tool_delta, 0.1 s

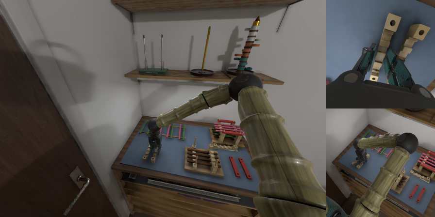R -52 656 523, 1 100 0, -98 1 22, 32. Base. Camera 693, 0 51 86, 100 0 0

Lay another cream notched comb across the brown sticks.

R501500507500500500500 B500500500
